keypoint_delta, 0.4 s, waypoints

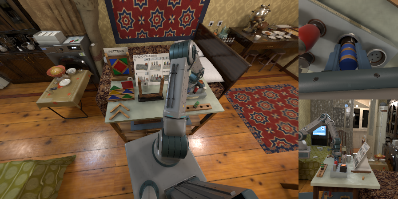R 350 677 594, 1 100 1, -78 1 -63, 26. Base. Camera 766, 0 81 59, 100 0 0

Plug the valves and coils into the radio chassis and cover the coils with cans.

R500498499509500508489500492 B500500500
